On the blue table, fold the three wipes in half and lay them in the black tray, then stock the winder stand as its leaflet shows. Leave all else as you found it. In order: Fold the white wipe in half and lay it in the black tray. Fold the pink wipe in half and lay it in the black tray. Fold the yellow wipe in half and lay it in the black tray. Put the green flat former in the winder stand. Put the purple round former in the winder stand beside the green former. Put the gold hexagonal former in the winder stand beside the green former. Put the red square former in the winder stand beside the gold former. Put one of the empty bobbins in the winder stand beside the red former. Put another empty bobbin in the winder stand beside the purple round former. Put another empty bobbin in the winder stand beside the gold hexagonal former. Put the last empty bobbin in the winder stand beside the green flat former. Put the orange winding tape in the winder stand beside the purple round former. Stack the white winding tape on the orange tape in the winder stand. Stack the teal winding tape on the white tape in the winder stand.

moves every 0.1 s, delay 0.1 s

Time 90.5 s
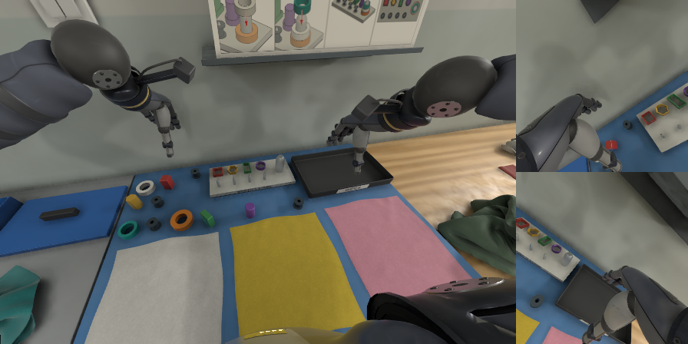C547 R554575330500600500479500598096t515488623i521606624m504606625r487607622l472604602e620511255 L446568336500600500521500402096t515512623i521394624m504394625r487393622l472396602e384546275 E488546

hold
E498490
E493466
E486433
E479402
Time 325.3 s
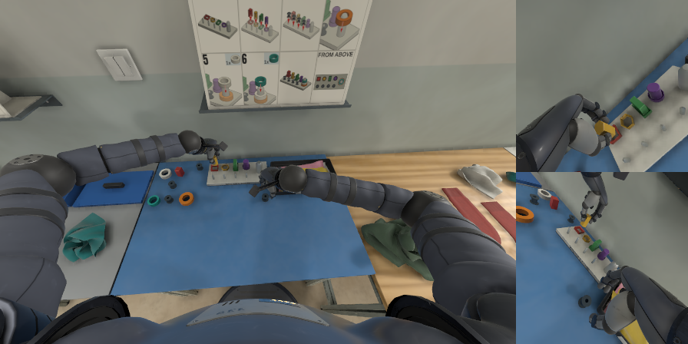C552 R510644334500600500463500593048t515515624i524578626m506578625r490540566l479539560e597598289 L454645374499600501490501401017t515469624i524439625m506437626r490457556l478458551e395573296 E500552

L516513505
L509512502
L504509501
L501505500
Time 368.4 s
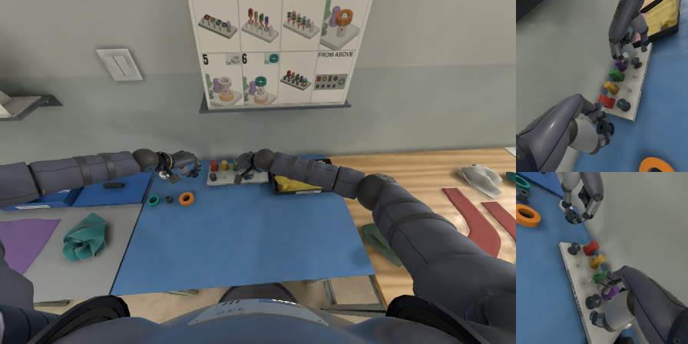C552 R487651359503599514433492574040t515519625i524574626m506574626r490540566l479539559e574596301 L432648357497599513439509422011t514468624i523441625m506445626r490457556l478458551e375564277 E500552

R514486482497504501500e519494497
R518490481496507501500
R521493481495508501500
R522493482495508501500
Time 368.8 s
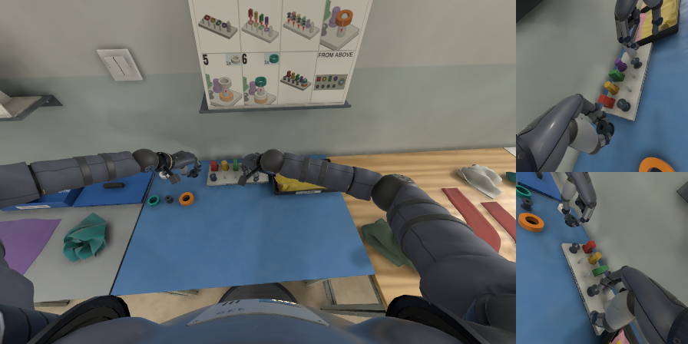C552 R494645351502599510439494579039t515520625i524574626m506574626r490540566l479539559e583595299 L432648357497599513439509422011t514468624i523441625m506445626r490457556l478458551e375564277 E500552

R522494482495508502500 L504499500
R522494483495507502500 L509499501
R523496484495507501500 L513500502500501500500
R525496486497507500500 L515501502
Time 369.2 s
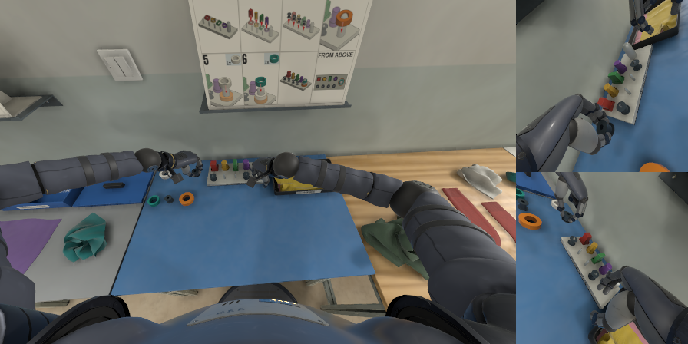C552 R504643343500600502449498586039t515520625i524574626m506574626r490540566l479539559e592595294 L435648357497599514438509422011t514468624i523441625m506445626r490457556l478458551e376564278 E500552

R526498488498505500500 L517500502
R527499489499504500500e523494487 L517500502501501500500
R528500490500505500500e523493486 L516500502
R528500491500505500500 L517499503
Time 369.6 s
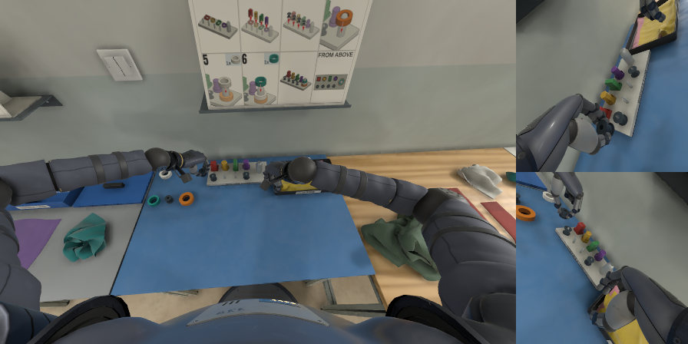C552 R516642337500600500456500590039t515520625i524574626m506574626r490540566l479539559e602594288 L442648358497599514437509423011t514468624i523441625m506445626r490457556l478458551e378566281 E500552

R528500491499504500500 L517500503500501500500
R528500491500504500500 L516500502
R528500491500504500500 L516500502
R528500491500504500500 L517500502500501500500
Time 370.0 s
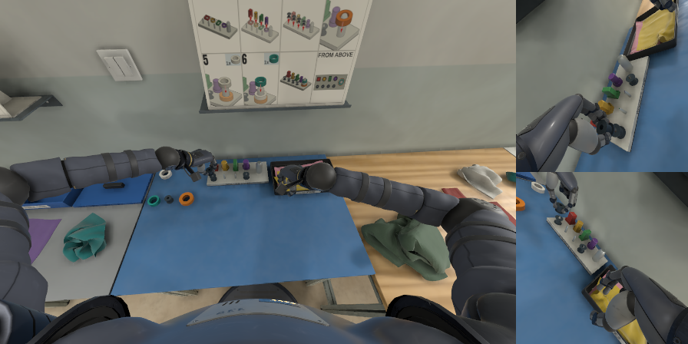C552 R528642333500600501462499593039t515520625i524574626m506574626r490540566l479539559e612591280 L449648359497599514437509423011t514468624i523441625m506445626r490457556l478458551e381568284 E500552

R528500491500505499500 L516500502
R528500491500505499500 L516501502
R525500492499504500500 L516502502e509502509
R522500493499503500500 L516503502
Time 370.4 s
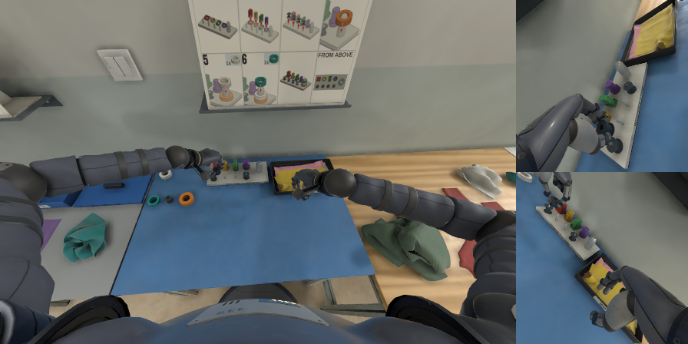C552 R541642329500600500469500595039t515520625i524574626m506574626r490540566l479539559e620588272 L457648360498599514436509424011t514468624i523441625m506445626r490457556l478458551e385570288 E500552

R517500495500502500500 L512505502
R510500496500502500500 L508506501
R504500498 L504506500
L502504500
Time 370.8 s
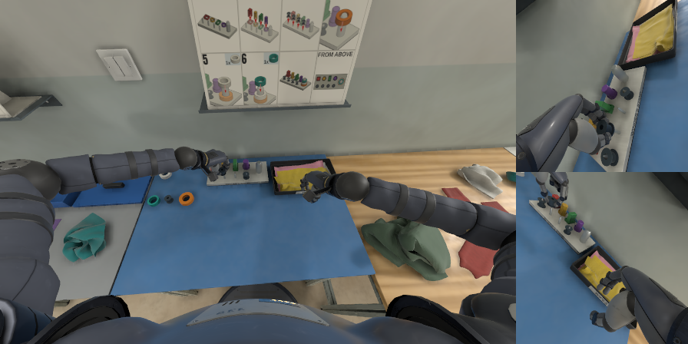C552 R547642327500600500472500596039t515520625i524574626m506574626r490540566l479539559e625584266 L461650361497599514436509424011t514468624i523441625m506445626r490457556l478458551e388572291 E500552

hold
hold
L500500500
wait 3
L500500500501500500500
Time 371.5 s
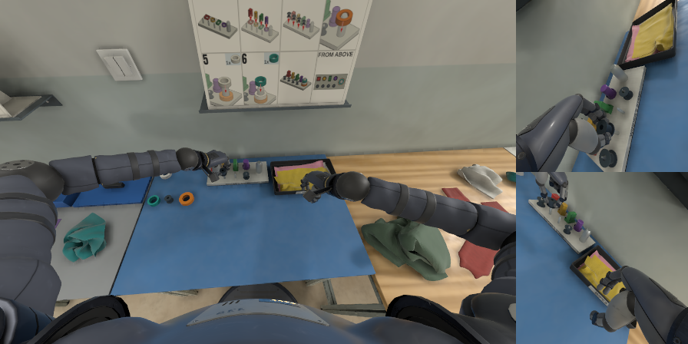C552 R547642327500600500472500596039t515520625i524574626m506574626r490540566l479539559e625584266 L462651361498599514436509424011t514468624i523441625m506445626r490457556l478458551e389573291 E500552

L500501500
L500503500501500500500
L500504501
L500504500
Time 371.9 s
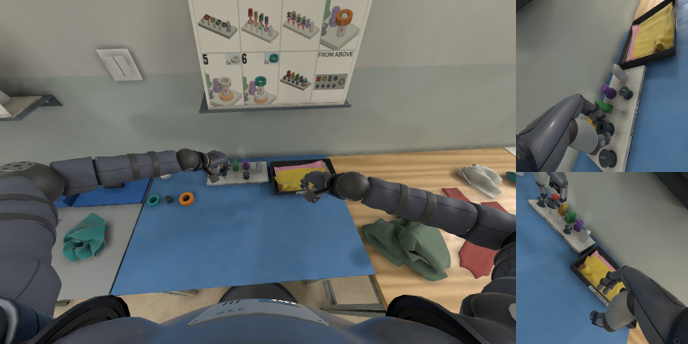C552 R547642327500600500472500596039t515520625i524574626m506574626r490540566l479539559e625584266 L462652361497599515436510424011t514468624i523441625m506445626r490457556l478458551e389574291 E500552

L500504500
L500504500
L500504500
L500504500
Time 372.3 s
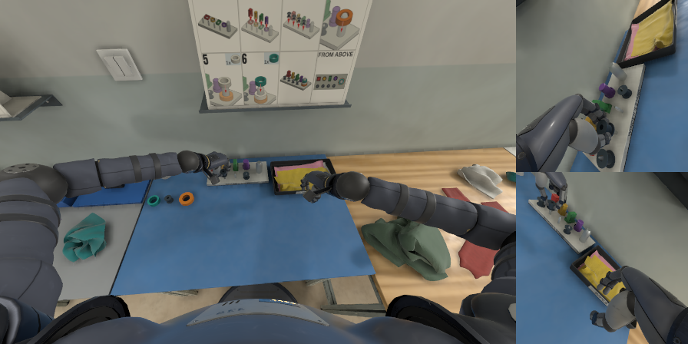C552 R547642327500600500472500596039t515520625i524574626m506574626r490540566l479539559e625584266 L462654361498599516436510424011t514468624i523441625m506445626r490457556l478458551e390575291 E500552

L500504500
L500504500
L500504500
L500504499
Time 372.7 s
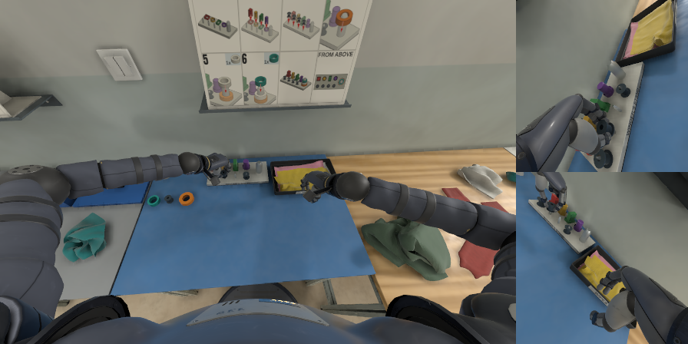C552 R547642327500600500472500596039t515520625i524574626m506574626r490540566l479539559e625584266 L462655362497599516436510424011t514468624i523441625m506445626r490457556l478458551e390576291 E500552

L500504499
L500504500
L500504500
L500504500
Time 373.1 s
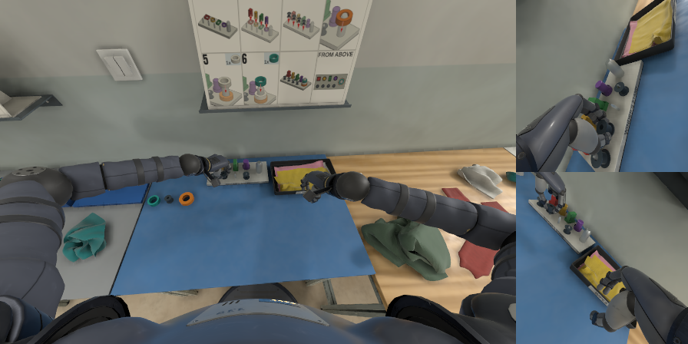C552 R547642327500600500472500596039t515520625i524574626m506574626r490540566l479539559e625584266 L462657361497599516436510424011t514468624i523441625m506445626r490457556l478458551e390577291 E500552

L500504500
L500504500
L501503500
L500503500
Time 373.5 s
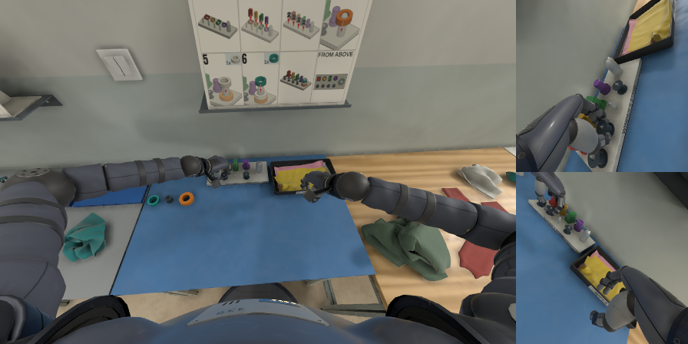C552 R547642327500600500472500596039t515520625i524574626m506574626r490540566l479539559e625584266 L462659361497599516436510424011t514468624i523441625m506445626r490457556l478458551e391579291 E500552

L500502500
hold
hold
Lt500495499i500503499m500503499
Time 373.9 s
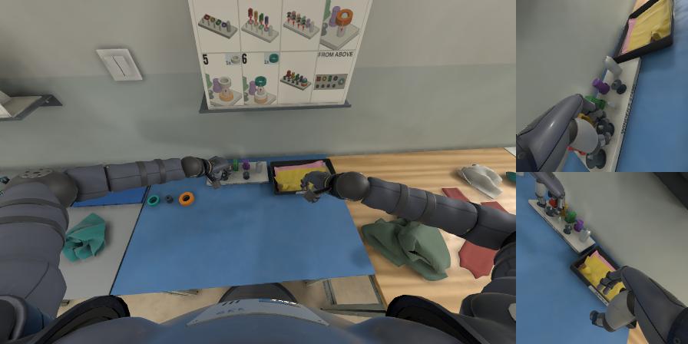C552 R547642327500600500472500596039t515520625i524574626m506574626r490540566l479539559e625584266 L462660362497599516436510424011t514468624i523441625m506445626r490457556l478458551e391579291 E500552

Lt500499500i500501500m500501500
Lt500501500i500499500m500499500
Lt500502500i500497500m500497500
Lt500503500i500496500m500496500
Lt500504500i500495500m500494500
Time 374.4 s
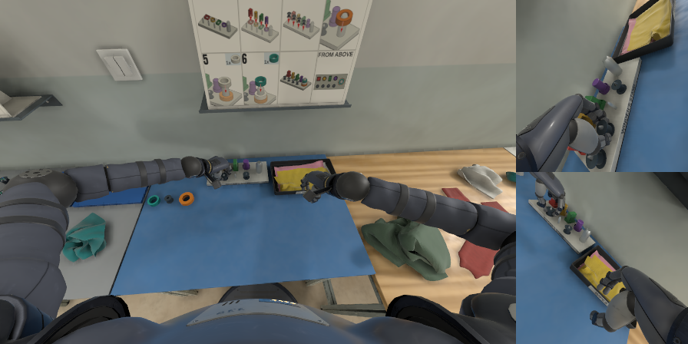C552 R547642327500600500472500596039t515520625i524574626m506574626r490540566l479539559e625584266 L462660362497599516436510424014t514470624i523439625m506443626r490457556l478458551e391579291 E500552

Lt501512500i500488500m500484500r500501504l500500503
Lt501509500i500490500l501502505
Lt501508500r500503504l501503505
Lt500505500r500501505l501502504
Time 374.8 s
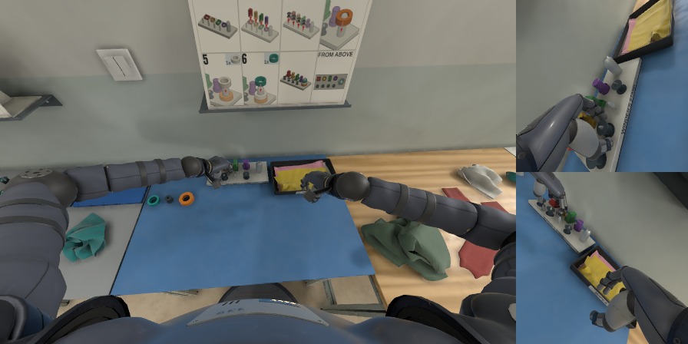C552 R547642327500600500472500596039t515520625i524574626m506574626r490540566l479539559e625584266 L462660362498599516436510424036t515479624i523428625m506428626r490459560l478459555e391579291 E500552

Lm500499499r500501505l500500503
Lr500499503l500500502
L499499500t501503500r500500502l500500502
L499493500
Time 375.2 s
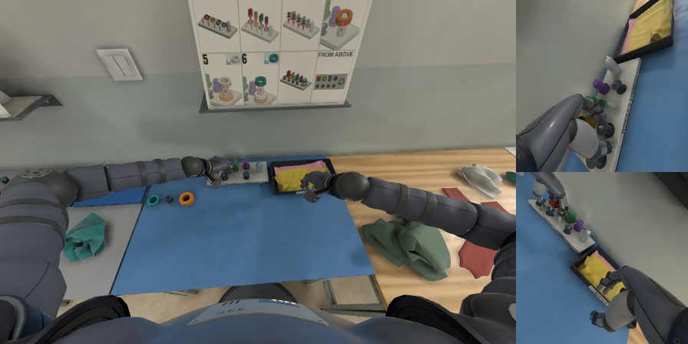C552 R547642327500600500472500596039t515520625i524574626m506574626r490540566l479539559e625584266 L462660362497599516436510424040t515481624i523427625m506426625r490460565l478461558e391579291 E500552

L499485499t501500500r500500501
L497477496t500498500r500500501
L493475492
L487480489t499498500
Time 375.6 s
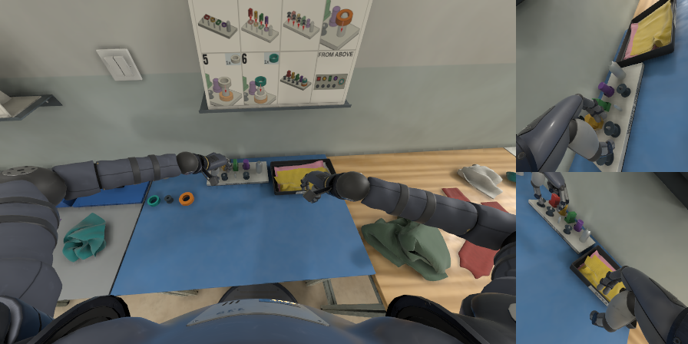C552 R547642327500600500472500596039t515520625i524574626m506574626r490540566l479539559e625584266 L461653360497599516436510424041t516482624i523426625m506426625r490460566l478461559e389576290 E500552

L481487488499500500500t499500500i500498500m500499500e484484488
L475494488498500500500
L472499489498499501500t500501500
L472501489497499501500
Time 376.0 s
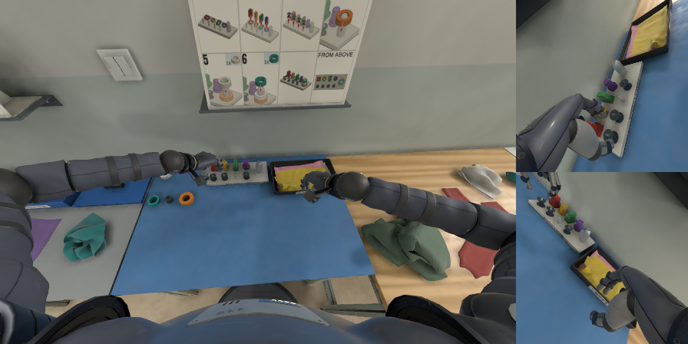C552 R547642327500600500472500596039t515520625i524574626m506574626r490540566l479539559e625584266 L451648355497599514436509424041t515481624i523425625m506425625r490460566l478461559e382570284 E500552

L472500488
L471500488498500500500
L471501488497499500500
L472501489497499501500
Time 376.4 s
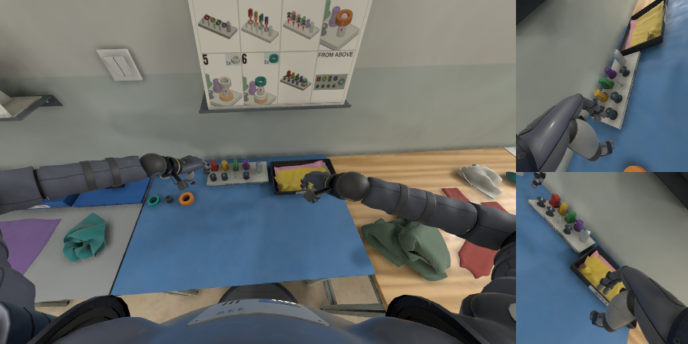C552 R547642327500600500472500596039t515520625i524574626m506574626r490540566l479539559e625584266 L438648350496599511437506423042t515482624i523425625m506425625r490460566l478461559e375566276 E500552

L472500489
L472500488498500501500
L472500488497499500500
L472501489497499500500e492491485
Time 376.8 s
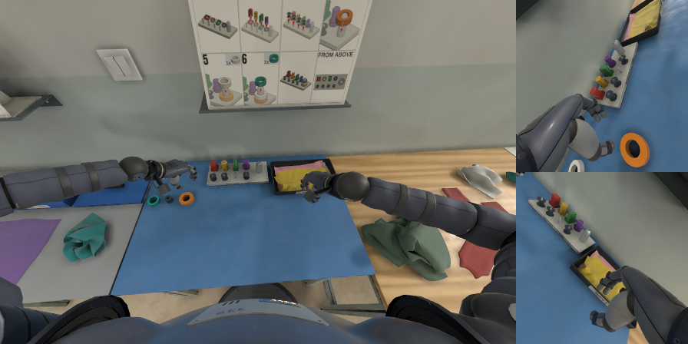C552 R547642327500600500472500596039t515520625i524574626m506574626r490540566l479539559e625584266 L426648344495600508437503422042t515482624i523425625m506425625r490460566l478461559e370563269 E500552

L472502489
L474506488499500501500
L475510487
L478512488
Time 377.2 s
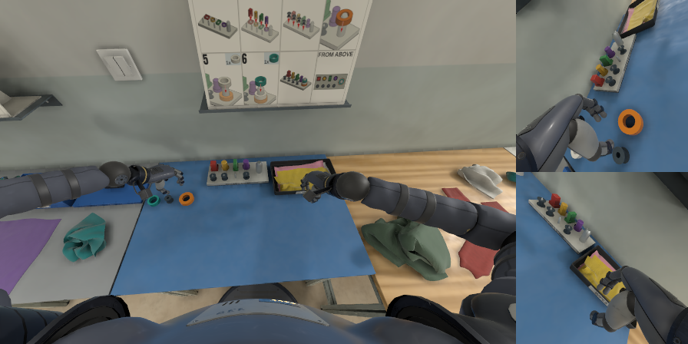C552 R547642327500600500472500596039t515520625i524574626m506574626r490540566l479539559e625584266 L414650339495600505438501422042t515482624i523425625m506425625r490460566l478461559e367560261 E500552

L482512490
L487509493
L491507495
L496503497
